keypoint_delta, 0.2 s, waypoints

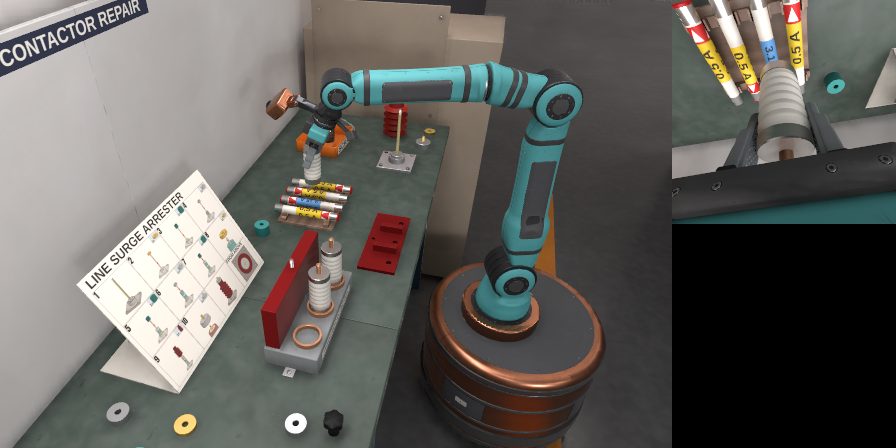R -79 683 1217, -34 94 8, -23 0 -97, 47. Camera 878, -1 60 80, 100 1 0

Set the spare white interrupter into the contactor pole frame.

R505482438497500488503500508
